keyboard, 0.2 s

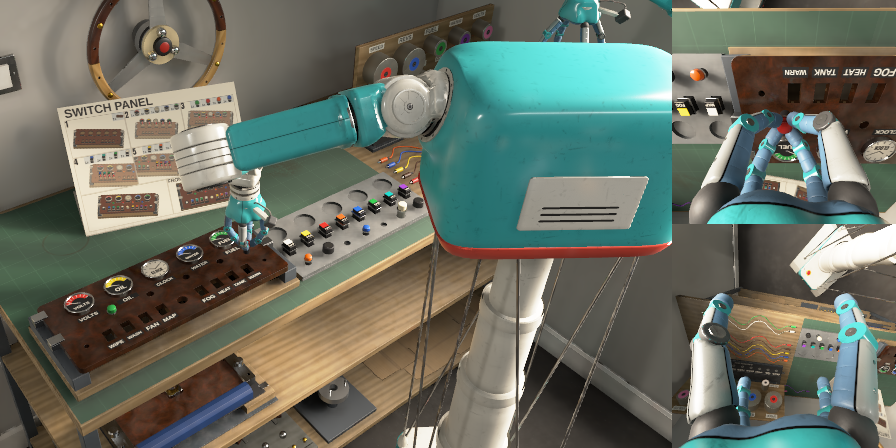R 536 637 1439, 0 100 0, -100 0 -9, 126, tips 0 -73 123, 72 0 123, 0 72 123, -72 0 123. L -132 987 1183, 1 100 0, -8 0 -100, 11, tips 0 14 123, 11 0 122, 0 -11 123, -12 0 122. Base. Camera 1111, 4 62 79, 100 -6 0

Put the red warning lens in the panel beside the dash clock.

L> a39 s25 x11
